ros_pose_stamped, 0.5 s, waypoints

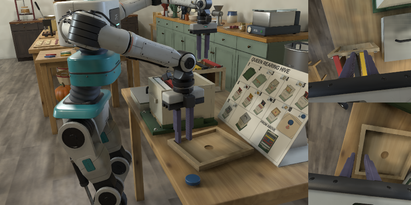R 423 -382 74, 0 0 -100, 86 51 0, 30. L 531 255 214, -1 0 -100, -94 -35 1, 27. Base. Camera 413 -1253 529, -9 93 -35, 100 8 -4
right_pose: {position: {x: 0.4232, y: -0.3819, z: 0.0744}, orientation: {x: 0.493, y: 0.870, z: 0.000, w: 0.001}}
right_gripper: {position: 0.0302}
left_pose: {position: {x: 0.5306, y: 0.2549, z: 0.2135}, orientation: {x: 0.821, y: -0.572, z: -0.004, w: 0.001}}
left_gripper: {position: 0.0270}
base: {forward: 0.0000, left: 0.0000, turn_left: 0.000}

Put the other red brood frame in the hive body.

right_pose: {position: {x: 0.4232, y: -0.3819, z: 0.0740}, orientation: {x: 0.493, y: 0.870, z: 0.000, w: 0.000}}
left_pose: {position: {x: 0.5925, y: 0.3939, z: 0.1856}, orientation: {x: 0.821, y: -0.571, z: 0.000, w: 0.000}}
base: {forward: -0.0002, left: 0.0000, turn_left: 0.000}
